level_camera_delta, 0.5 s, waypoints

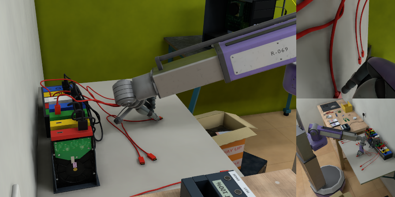R 35 587 1086, 71 68 19, -30 5 95, 5, tips 15 31 122, 15 65 123, 6 36 87, -9 32 78, -18 32 71. Base. Camera 604, 1 43 90, 100 -2 0

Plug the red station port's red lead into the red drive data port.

R500509499500500500500t500500501i500499500m500500500r500500500l501500500 B500500500
